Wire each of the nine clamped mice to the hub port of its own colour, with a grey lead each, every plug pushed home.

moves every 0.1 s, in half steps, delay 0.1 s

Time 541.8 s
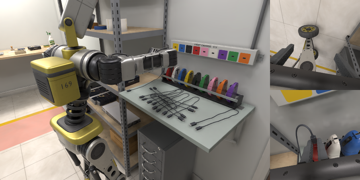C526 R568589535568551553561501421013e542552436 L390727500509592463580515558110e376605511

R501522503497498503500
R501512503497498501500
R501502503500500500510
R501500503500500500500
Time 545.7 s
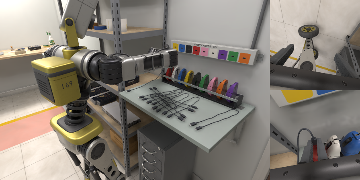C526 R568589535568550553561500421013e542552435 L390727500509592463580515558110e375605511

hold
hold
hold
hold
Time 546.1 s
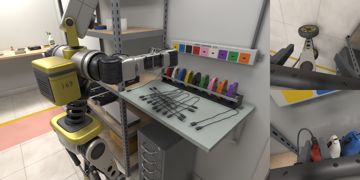C526 R568589535568550553561500421023e542552435 L390727500509592463580515558110e375605511

R483488483e510484489
R467478462496498499500
R472484426477494494500
R488502398455488490500
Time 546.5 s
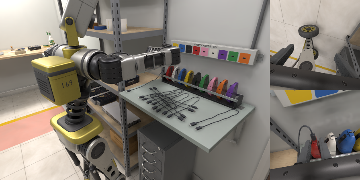C526 R563586526568552551563493423023e546547429 L390727500509592462580515558110e376605510

R507518392438480488500
R518528398428474487500
R525532403425470490500
R527532403424468494500e511472459
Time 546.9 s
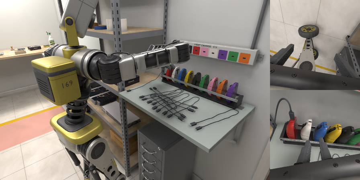C526 R566590504566567533572454449023e551541418 L390727500509592462580515558110e376605510

R527532403424466498500e508472460
R525530403427464503500
R525530403430462506500
R527530403430460511500
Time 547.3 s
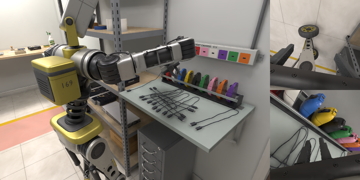C526 R573598480559580507580441508023e553536408 L390727500509592462580515558110e376605510

R526532405433458516500
R525532407434456518500
R525532407436454524500
R525536407439454527500
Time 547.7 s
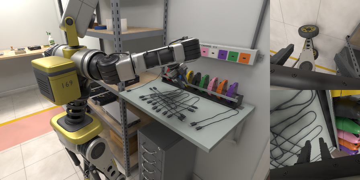C526 R578604462549586486577465553023e554536400 L390727500509592463580515558110e376605510

R524546404447458530500
R523554408456464527500
R520550428472478518500
R513538452489492507500e501508479
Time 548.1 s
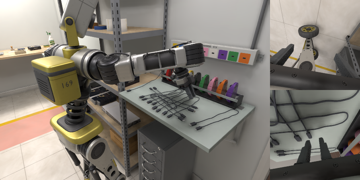C526 R583615443539587469564499577023e555540393 L390727500509592463580515558110e376605510

R506522477497498501500
hold
hold
R500500500
R500502500
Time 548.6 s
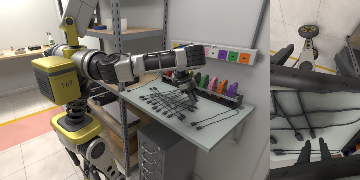C526 R584617440539587469563500578023e555540392 L390727500509592463580515558110e376605510

R499514497e501514496
R498526495e503526499
R499528496e502520501
R501524498500498500500e502514507
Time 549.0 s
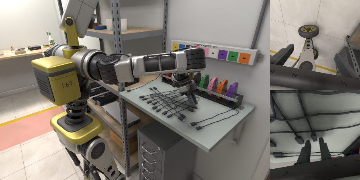C526 R584623439539587469563500578023e555544391 L390727500509592463580515558110e376605511

R500514500e501510503
R500506500e501504504
R500504500500500500500e500502500
hold
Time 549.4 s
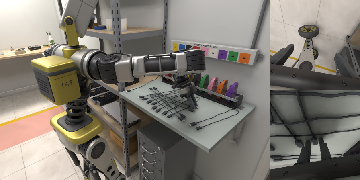C526 R584623439539586469562500578023e555545392 L390727500509592462580515558110e376605510

hold
R500504500500500500477
hold
hold
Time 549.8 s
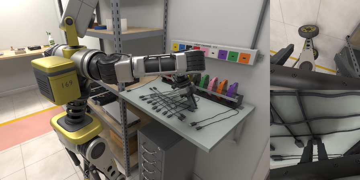C526 R584623439539586468563500578012e555545392 L390727500509592463580515558110e376605510

hold
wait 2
R498478499
R497448497505504498500
R495422496519516488500
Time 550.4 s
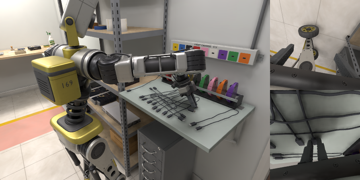C526 R583618439540587470563498577012e555543389 L390727500509592462580515558110e376605510

R493412495536530477500
R493414495548540473500
R496424499556544474500
R508430507560544475500
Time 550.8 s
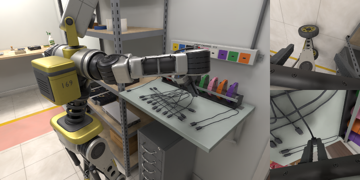C526 R582600438550586487578463551012e552541374 L390727500509592463580515558110e376605510

R522436516561544479500
R535446528563542485500
R545456535566540488500e491500478
R551468540567540490500
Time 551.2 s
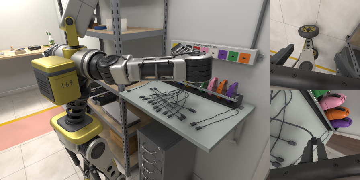C526 R589588444560580510580440500012e550542366 L390727500509592462580515558110e376605510

R553474543568538495500
R554480545570534500500
R556480544571532503500
R556484544572532507500
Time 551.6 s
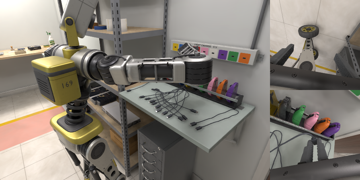C526 R602582455566566535571458444012e550544365 L390727500509592463580515558110e376605511

R556488546573528510500
R563496550570524513500
R566506552561520514500
R556514544539512510500e514504539
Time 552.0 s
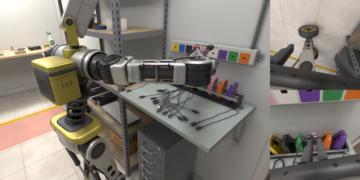C526 R616582465568552552562497422012e551546369 L390727500509592463580515558110e376605511

R542518532516504504500
R521512518
hold
R500500500
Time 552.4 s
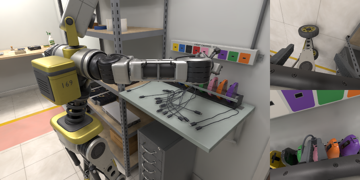C526 R620584469568551553562500421012e553547374 L390727500509592462580515558110e376605510

hold
hold
hold
hold
